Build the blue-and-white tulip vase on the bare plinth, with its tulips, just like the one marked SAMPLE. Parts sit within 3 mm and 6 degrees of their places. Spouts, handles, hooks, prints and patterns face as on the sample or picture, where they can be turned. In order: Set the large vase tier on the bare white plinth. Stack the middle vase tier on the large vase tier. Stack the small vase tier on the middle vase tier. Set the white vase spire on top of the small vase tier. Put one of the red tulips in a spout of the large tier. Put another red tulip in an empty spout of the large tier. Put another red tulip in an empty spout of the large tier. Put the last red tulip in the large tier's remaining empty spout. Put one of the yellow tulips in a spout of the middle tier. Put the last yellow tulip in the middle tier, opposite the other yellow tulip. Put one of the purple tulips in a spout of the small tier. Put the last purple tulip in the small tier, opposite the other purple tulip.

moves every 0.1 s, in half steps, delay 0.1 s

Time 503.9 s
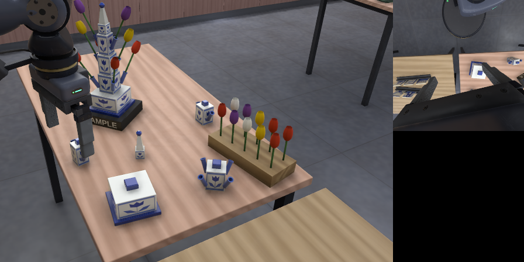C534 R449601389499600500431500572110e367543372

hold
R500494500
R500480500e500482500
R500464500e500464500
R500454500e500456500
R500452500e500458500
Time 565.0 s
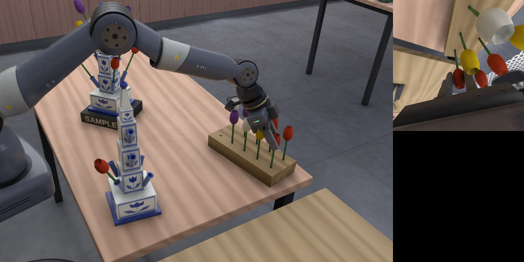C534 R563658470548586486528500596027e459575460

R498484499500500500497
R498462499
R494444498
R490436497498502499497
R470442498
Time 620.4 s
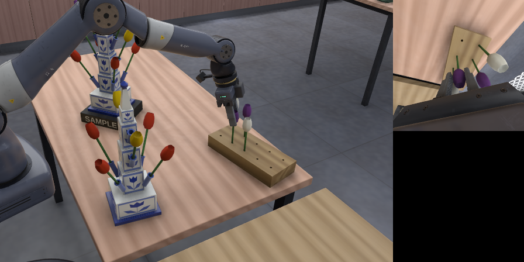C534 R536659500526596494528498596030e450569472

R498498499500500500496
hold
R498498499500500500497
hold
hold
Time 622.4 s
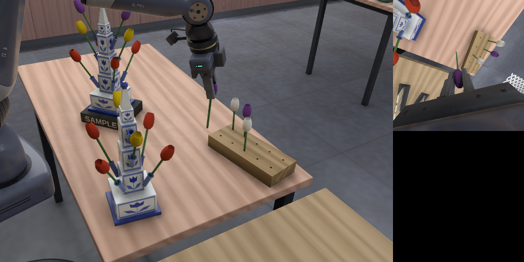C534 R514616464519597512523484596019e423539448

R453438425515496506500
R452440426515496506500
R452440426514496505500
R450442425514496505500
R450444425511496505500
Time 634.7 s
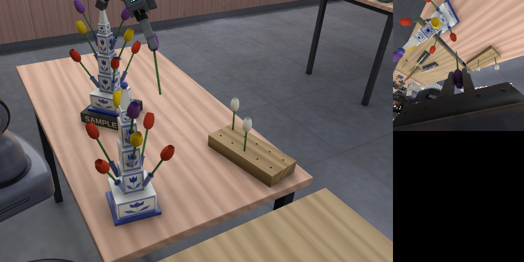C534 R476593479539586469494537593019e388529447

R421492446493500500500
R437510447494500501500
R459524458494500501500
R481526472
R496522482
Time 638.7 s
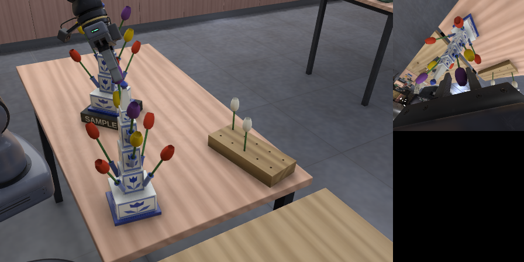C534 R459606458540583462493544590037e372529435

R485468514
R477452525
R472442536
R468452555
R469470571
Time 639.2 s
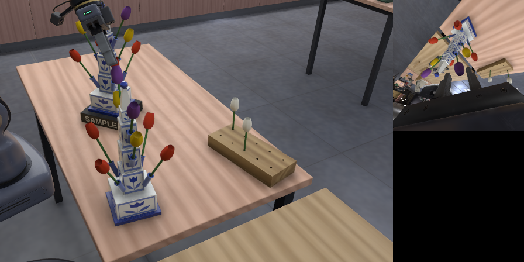C534 R454596464540583462493544590037e370530431

R475482573
R478490561
R485492546
R489492529
R495496514
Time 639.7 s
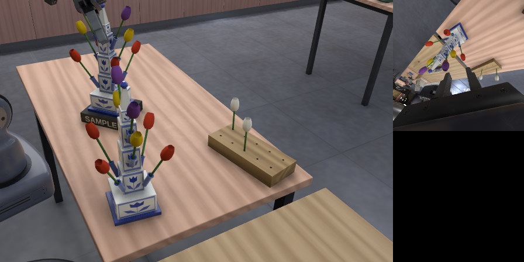C534 R447591481540583462493544589037e377529435

hold
hold
hold
hold
hold
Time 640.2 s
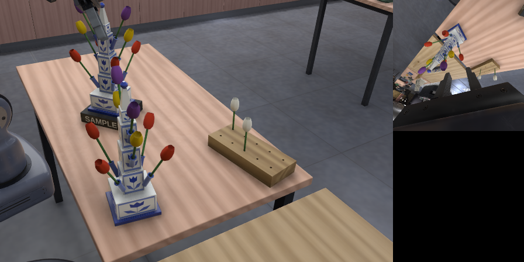C534 R447590483540583462493544590037e377529436

hold
hold
hold
hold
hold
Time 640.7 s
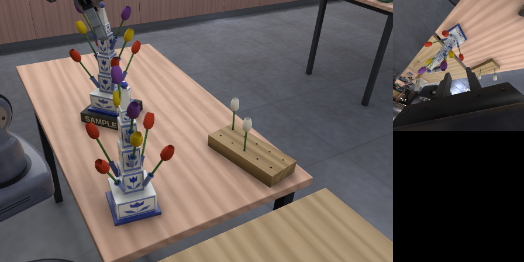C534 R447590483540583462493544590037e377529436

done
